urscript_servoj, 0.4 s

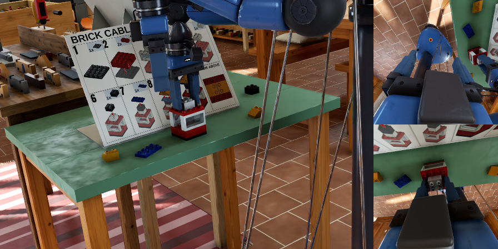R joints -40 1 94 0 -95 57, 360 17 88, 0 0 -100, -29 -96 0, 43. L joints 5 -29 142 0 -113 35, 244 230 214, 0 0 -100, 64 -77 0, 94. Torso joints 777. Base. Camera -399 967 460, 59 -73 -34, -80 -59 -10
servoj([-0.6962, 0.0192, 1.6434, -0.0036, -1.6633, 0.9948]) # right
rq_move(139) # right
servoj([0.0907, -0.5006, 2.4802, 0.0026, -1.9802, 0.6089]) # left
rq_move(0) # left
set_torso([0.777])
set_base([0.000, 0.000, 0.0000])

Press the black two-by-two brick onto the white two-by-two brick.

servoj([-0.6966, 0.0173, 1.6797, -0.0034, -1.6972, 0.9953]) # right
servoj([0.0907, -0.5020, 2.4794, 0.0026, -1.9777, 0.6088]) # left
set_base([0.000, 0.000, -0.0001])
